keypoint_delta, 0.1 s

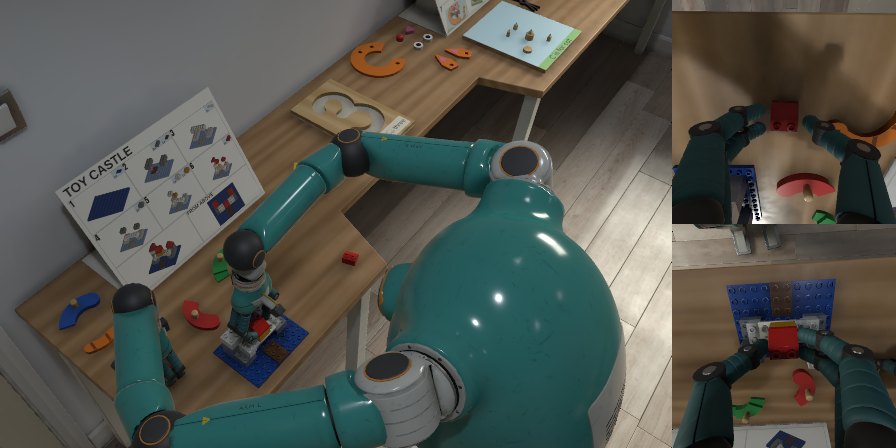R -151 1116 664, 1 100 -2, -62 -1 -79, 30, tips 0 -24 145, 12 23 146, -12 23 146. L -342 1171 596, 0 100 0, -76 0 65, 40, tips 0 29 145, 12 -28 147, -12 -28 146. Base. Camera 1195, 0 77 64, 100 -1 0

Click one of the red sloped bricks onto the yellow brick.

R500495501504500505496500495t500496500i500502500m500502500 L500508500504500497497500503t500499500i500502500m500501500 B500500500
